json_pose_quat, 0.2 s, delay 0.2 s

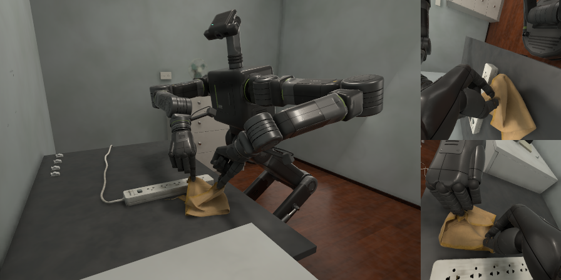R 404 321 819, -12 7 -99, 41 91 2, 0, tips 15 40 125, 16 53 126, 6 45 63, -10 43 56, -22 42 51. L 347 383 810, 46 -21 -86, 38 92 -2, 0, tips 15 -39 124, 17 -53 125, 7 -45 62, -11 -43 56, -22 -42 51. Camera 676 952 1118, -45 -85 -26, -89 46 0
{"right": {"position": [0.404, 0.321, 0.819], "rotation": [0.064, -0.207, -0.976, -0.024], "gripper": 0.000, "thumb": [0.015, 0.040, 0.125], "index": [0.016, 0.053, 0.126], "middle": [0.006, 0.045, 0.063], "ring": [-0.010, 0.043, 0.056], "little": [-0.022, 0.042, 0.051]}, "left": {"position": [0.347, 0.383, 0.810], "rotation": [0.253, 0.187, 0.947, -0.060], "gripper": 0.000, "thumb": [0.015, -0.039, 0.124], "index": [0.017, -0.053, 0.125], "middle": [0.007, -0.045, 0.062], "ring": [-0.011, -0.043, 0.056], "little": [-0.022, -0.042, 0.051]}}

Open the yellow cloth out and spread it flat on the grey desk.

{"right": {"position": [0.402, 0.315, 0.846], "rotation": [0.059, -0.219, -0.974, -0.017], "thumb": [0.019, 0.073, 0.110], "index": [0.023, 0.021, 0.109], "middle": [0.006, 0.044, 0.064], "little": [-0.021, 0.041, 0.052]}, "left": {"position": [0.350, 0.397, 0.834], "rotation": [0.246, 0.181, 0.950, -0.057], "thumb": [0.018, -0.066, 0.111], "index": [0.021, -0.026, 0.111], "middle": [0.007, -0.045, 0.063], "ring": [-0.011, -0.042, 0.056], "little": [-0.021, -0.042, 0.051]}}
